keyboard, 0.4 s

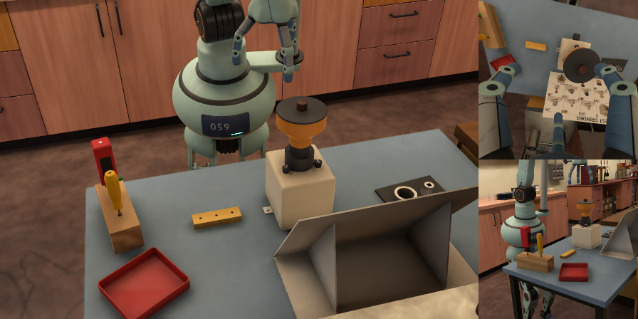R 52 460 928, -1 100 0, 99 1 -13, 125, tips 0 -72 148, 61 35 149, -61 35 149. Base. Camera 886, -2 61 79, 100 3 0

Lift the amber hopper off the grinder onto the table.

> d54 f70 w19 e8 z8 index -1 0 0 middle 1 0 0
